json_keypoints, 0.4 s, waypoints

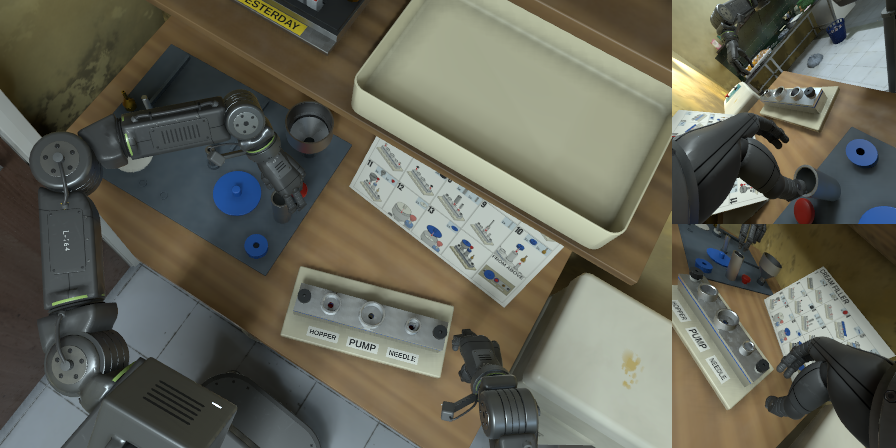R 453 -261 172, 0 0 -100, 77 64 0, 33, tips 13 17 104, 20 62 105, 5 62 105, -8 34 55, -18 32 50. L 505 186 153, 0 0 -100, 11 99 0, 52, tips 13 -7 104, 20 -72 106, 5 -72 105, -9 -34 55, -18 -32 50. Base. Camera 182 -125 1251, 29 17 -94, 60 -79 5
{"right": {"points": [453.6, -261.1, 292.4, 433.3, -277.5, 172.4, 473.7, -243.7, 172.5], "thumb": [13.0, 16.5, 104.2], "index": [19.7, 61.6, 105.2], "middle": [5.2, 62.0, 105.3], "ring": [-8.0, 34.0, 55.2], "little": [-17.6, 32.5, 49.7]}, "left": {"points": [505.0, 186.1, 273.3, 508.5, 221.4, 153.2, 500.7, 149.8, 153.5], "thumb": [12.6, -7.3, 104.4], "index": [19.7, -71.9, 105.5], "middle": [5.3, -72.0, 105.4], "ring": [-8.6, -33.5, 55.4], "little": [-18.3, -32.3, 49.6]}, "base": [0.0, 0.0, 0.000]}

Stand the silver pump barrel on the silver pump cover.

{"right": {"points": [453.7, -261.2, 292.2, 433.3, -277.7, 172.2, 473.9, -243.7, 172.3], "thumb": [13.7, 16.0, 104.1], "index": [19.9, 61.9, 105.2], "middle": [5.6, 61.5, 104.8], "ring": [-8.0, 34.0, 54.7], "little": [-17.4, 32.4, 49.7]}, "left": {"points": [512.9, 196.7, 256.0, 514.2, 233.7, 136.2, 511.0, 161.0, 135.8], "thumb": [12.7, -6.8, 104.4], "index": [19.7, -72.3, 105.5], "middle": [5.3, -72.4, 105.4], "ring": [-8.7, -33.5, 55.5], "little": [-17.8, -32.3, 49.4]}}
